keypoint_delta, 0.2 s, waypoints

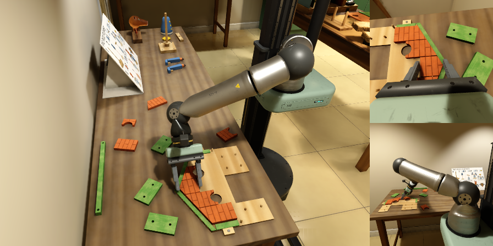R 9 663 508, 14 76 -64, -98 0 -21, 60. Base. Camera 690, 0 63 77, 100 0 0

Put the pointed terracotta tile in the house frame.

R500501500510500502490500498
